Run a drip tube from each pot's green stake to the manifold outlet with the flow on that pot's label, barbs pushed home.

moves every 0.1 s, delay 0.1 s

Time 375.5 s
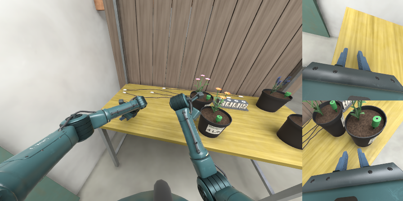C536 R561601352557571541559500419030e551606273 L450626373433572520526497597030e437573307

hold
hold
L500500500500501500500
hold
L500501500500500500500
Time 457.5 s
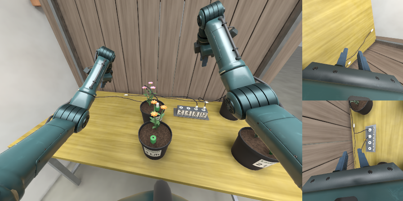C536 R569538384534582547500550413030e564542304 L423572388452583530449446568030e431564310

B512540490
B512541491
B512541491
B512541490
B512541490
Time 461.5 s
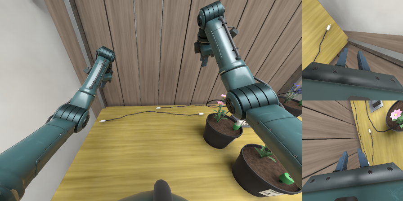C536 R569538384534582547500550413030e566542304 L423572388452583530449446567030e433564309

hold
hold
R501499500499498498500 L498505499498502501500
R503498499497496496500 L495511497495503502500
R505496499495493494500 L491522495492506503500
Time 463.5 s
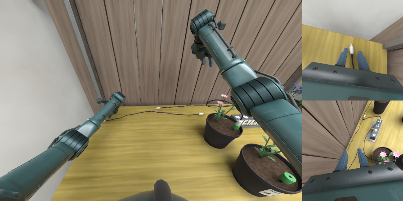C536 R575540383552577537558500419030e568538303 L418626373436576506499491600030e429587298

hold
L496507501500497500505
L491516502500493500500
L489522502500492500500
L490523502501494500500
L493518501501497500500
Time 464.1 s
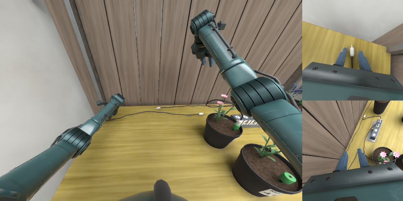C536 R575540383552577537558500419030e568538303 L414633373435576500490492599035e433584300

L498511501500499499500
L500505501
hold
hold
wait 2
L500502500500500500465
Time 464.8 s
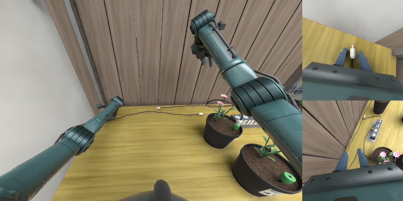C536 R575540383552577537558500419030e568538303 L413637374436576499488492599035e434584301

hold
L500501501
hold
hold
hold
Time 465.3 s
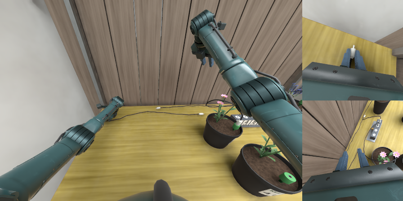C536 R575540383552577537558500419030e568538303 L413637374435576499488492599014e435584301

hold
hold
L502495500500500499500
R499502500 L503489499501501498500
R498506500501499501500 L505485497502502494500
R496510501502499501500 L507485494502502490500
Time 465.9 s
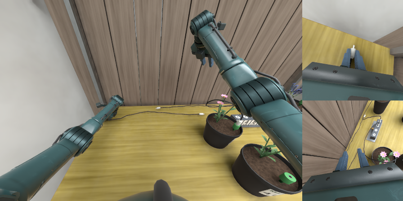C536 R575541383552577538559501419030e568539303 L414633373439579501489490599014e431586299

R495513502503499501500 L509487491502503486500
R493516502504499501500 L510491488503503483500
R493518501504498501500 L510493486504503482500
R493518501503498500500 L510492485505503481500
R493517501503499500500 L510492483505503481500
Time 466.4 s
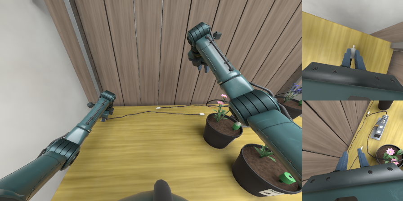C536 R572549384550575544561506421030e571549303 L419628367466593510491486599014e420593290

R491517501503499501500 L510491481505503482500
R491518501503499501500 L510490479505503482500
R491518500503499501500 L510489477505502482500
R490518500 L509489474505502481500
R490518499502500500500 L508489472504502481500e488514472
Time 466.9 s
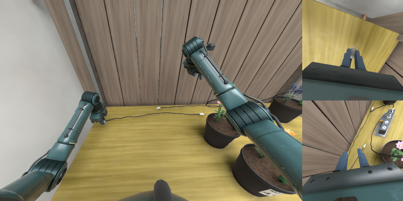C536 R567559384548573548562511422030e571557302 L425622355500598521490479597014e414602277

R489518499 L506487469504501481500e480509469
R489518498501501501500 L506486466504500481500e474505465
R488518497501501501500 L504484462504500481500e469501460
R488519497501502500500 L503483460503500481500e467496456
R488520496500502500500 L502481458502500480500e466491452
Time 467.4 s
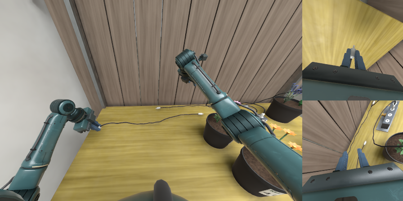C536 R561569383549572549560513421030e569565301 L427614336533590529482476595014e400604257

R488519496499503500500 L500479456501500480500e471490450
R488519495498503500500 L498476455500500480500e486497454
R487519495497504500500 L496473455500499480500e495500456
R489520495496505500500 L495470456499499480500e496497459
R489519495496505499500 L493467457498500480500e494492461
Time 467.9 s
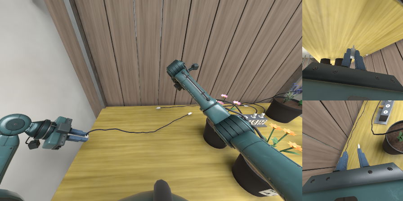C536 R554579381552574543555510417030e564568300 L426600312562572532473482594014e392602232

R489519494496505499500 L491464459497500480500e493489465
R489519494496505500500 L490462461497500480500e495489469
R491518495496505500500 L490461465497501481500e493486473
R492516495495505500500 L490462469497502483500e496489481
R494512496496504500500 L492470478497501487500e499495491
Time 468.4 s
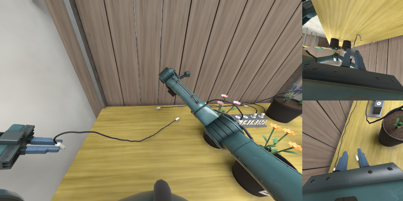C536 R549589378557576532547502412030e556569300 L422580292582549528470495595014e389595216

R496508498498502500500 L494480487498501490500
R498504499499501500500 L496490494
hold
hold
hold
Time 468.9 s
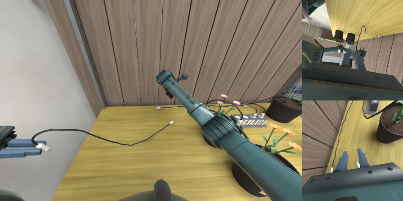C536 R548591377557577529544500410030e555569300 L420575288587542527471500596014e389595215

hold
hold
hold
hold
hold
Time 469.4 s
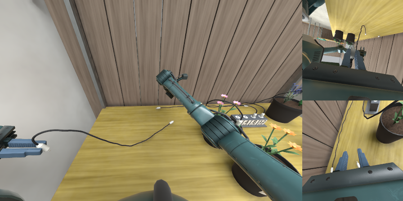C536 R548591377557577529545500410030e555569300 L420575288587542527471500596014e389595215

R498507499500499500500
R494515496500497500500
R489527493500495500500
R485537490500494500500
R482545488500492500500
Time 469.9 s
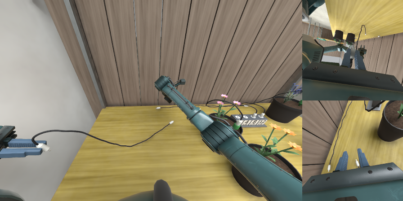C536 R544602374555577532550500414030e555577297 L420575288587542527471500596014e389595215

R480547487500492500500
R481545487500492500500
R482541488500492500500
R487531491500494500500
R492520495500497500500
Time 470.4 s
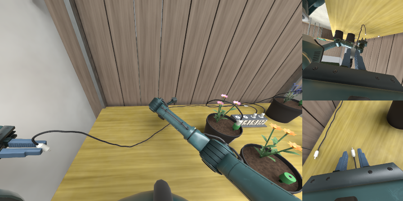C536 R535624368551576540562500421030e555589290 L420575288587542527471500596014e389595215

R496509498
R498503499
hold
hold
hold
R504508504
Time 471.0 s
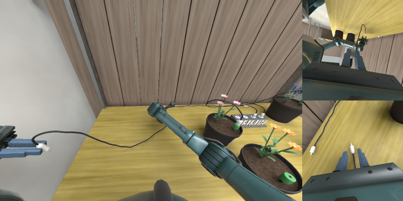C536 R533627367550576540562500422030e555590289 L420575288587542527471500596014e389595215

R508516508500501500500
R509522510
R508523510500501501500
R505519507
R503512503
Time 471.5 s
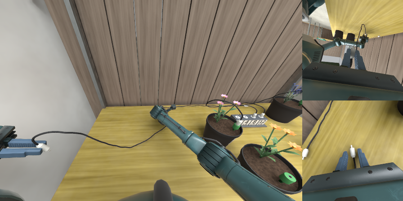C536 R537637371551577539561500421030e553590289 L420575288587542527471500596014e389595215

R500506501
hold
hold
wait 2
R500502500500500500470
R500501500
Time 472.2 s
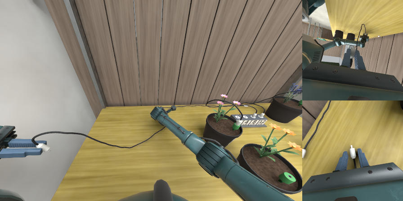C536 R538638372551576539561500421030e552590289 L420575288587542527471500596014e389595216

hold
hold
R500500500
hold
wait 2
R500494499 L501501501
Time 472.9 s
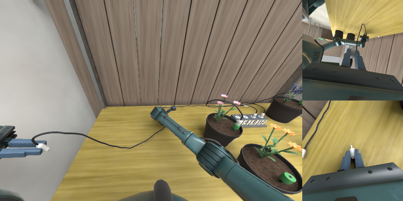C536 R538638372551577540561500421014e552590289 L420575288587542527471500596014e389595215

R499487499500501501500 L502501503500499499500
R500479500502504504500 L504503508501498499500
R503474500504508506500 L506506513503498499500
R506473501505511509500 L509509518504498498500
R507475502506513510500 L511509522504497498500
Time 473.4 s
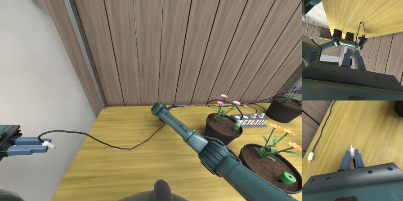C536 R538628371549578539555507417014e555589290 L422577292587540530469498595014e391597217

R507475503506514511500 L513508524504496498500
R507475503506514511500 L513507524504496498500
R508475503507514511500 L513506524504496499500
R508475504507514511500 L512505524504496499500
R507475504507514512500 L513504523503496499500
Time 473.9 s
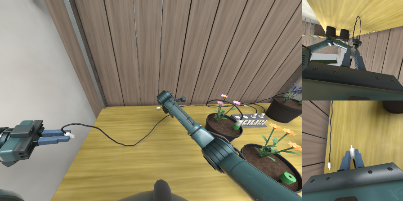C536 R542615373542583537528527408014e558586292 L429581305586535538463492592014e393601222

R507475504506514511500 L513503523503496499500
R507475504506514511500 L513501522503496500500
R506474505507514511500 L513500522502496500500
R506474505507514511500 L513499522501497500500e495498514
R507474505506514511500 L513498522501496500500
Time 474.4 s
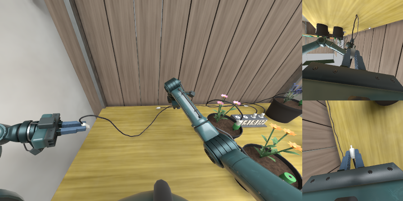C536 R546601375533587538496541409014e558583294 L436582318583533545456488589014e393602230

R507474506506514511500 L513496521501496501500
R507474506507514511500 L513495520501496501500
R507473506507514511500 L513495519501496501500
R508473506507514512500 L512494519500496501500
R508472506507514512500 L512492518499496501500
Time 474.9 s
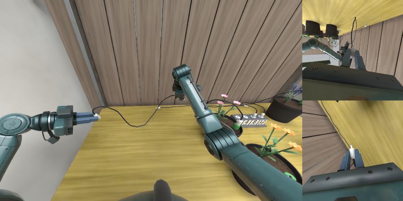C536 R549586379525588541464547420014e558577297 L443579329579533551451486586014e390600239

R508473507507514511500 L512491517499496501500
R507472507506514511500 L512491516499496502500
R507472507506514511500 L511490516499496502500
R508472507507514511500 L510489515498496502500
R508471507507514511500 L510488514497496501500
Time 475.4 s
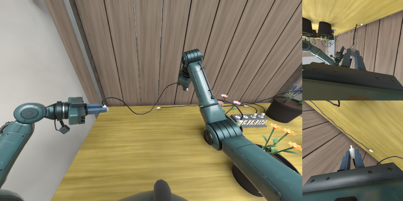C536 R553571382518587546435545439014e557569300 L449575338574537556445486583014e388595250

R508471507507514511500 L510487513497496501500
R509471507507514511500 L509486511497496502500
R509472508507514511500 L508485510496496503500
R509471508507514511500 L508484509496495502500
R509471508507514511500 L507484508496495502500
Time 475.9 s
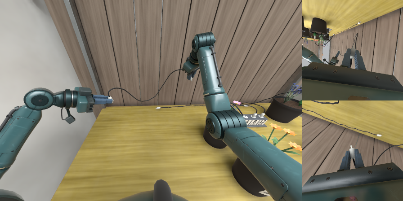C536 R558556386513584553413535465014e557559303 L454567345569543558439490579014e386588262

R510470508507514511500 L507483506495496502500
R510470507507513511500 L506482505495496502500
R511470507507514512500 L505481504495496502500
R511470508507514512500 L504480502494496502500
R511470508507514511500 L504480500493496502500
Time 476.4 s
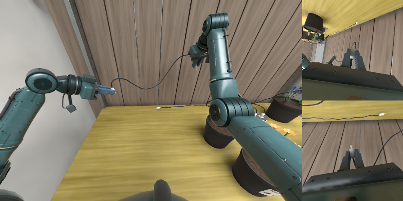C536 R563540391510580560402518493014e558547304 L458557348562551559434494574014e388579275

R510472507506513510500 L503480499494496502500
R510474506506512509500 L502481498494496502500
R508480504505509507500 L501486498495497501500
R505487503503506505500 L500491498497498501500
R502494502 L500496499
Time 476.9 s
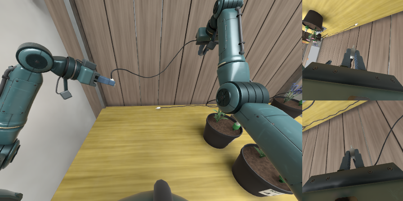C536 R568527394510575566401501514014e559537304 L459548347556559557429500570014e390571283

hold
hold
hold
hold
hold
